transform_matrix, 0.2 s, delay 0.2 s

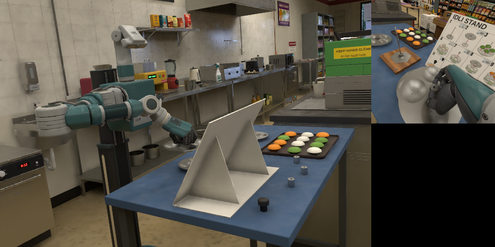R 394 -72 108, -15 38 -91, 93 37 0, 7, tips 18 31 107, 18 62 109, 7 45 62, -10 42 56, -22 42 51. Base. Camera 1124 -1084 440, -57 80 -20, 82 56 -9
matrix: -0.340 0.929 -0.147 0.394 0.849 0.370 0.376 -0.072 0.404 0.002 -0.915 0.108; gripper: 0.007; thumb: 0.018 0.031 0.107; index: 0.018 0.062 0.109; middle: 0.007 0.045 0.062; ring: -0.010 0.042 0.056; little: -0.022 0.042 0.051
base: 0.000 0.000 0.000

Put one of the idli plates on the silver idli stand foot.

matrix: -0.354 0.925 -0.137 0.401 0.842 0.379 0.384 0.016 0.408 0.021 -0.913 0.155; gripper: 0.000; thumb: 0.019 0.039 0.102; index: 0.020 0.051 0.103; little: -0.021 0.042 0.051
